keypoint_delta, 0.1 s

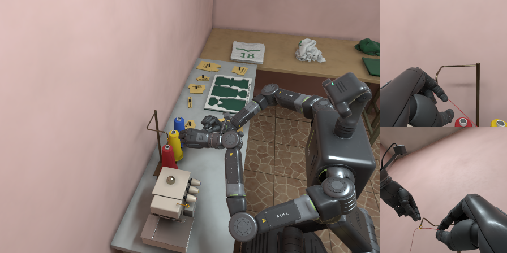R 59 885 952, -70 -3 -72, -15 -97 18, 0, tips 15 42 124, 17 52 125, 6 45 63, -10 43 56, -22 42 51. L -28 810 840, -49 66 57, 86 48 18, 6, tips 15 -32 124, 15 -62 125, 6 -43 75, -10 -40 66, -21 -39 59. Base. Camera 1127, 0 67 74, 100 1 0

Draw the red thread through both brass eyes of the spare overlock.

R525512511502497498502497499t501508496i502491497m500500500r500500500l501500501 L489487514532529480525522499t500501500i499499500m500500500r500500500l501500500 B500500500
